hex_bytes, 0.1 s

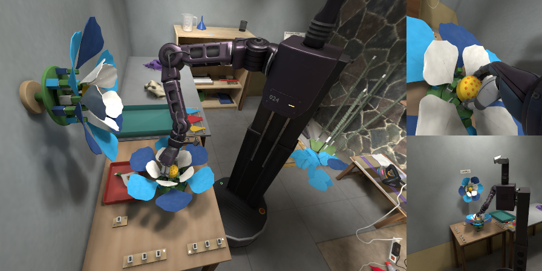R -74 664 452, 0 100 -1, -48 -1 -88, 46, tips 12 9 104, 20 68 105, 5 67 105, -9 36 48, -19 34 43. Base. Camera 809, 7 70 71, 100 -10 0

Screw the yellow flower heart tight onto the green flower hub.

7FC7F7801805805A829C27F87C381F80481C80680681C807800800800800800800800800800
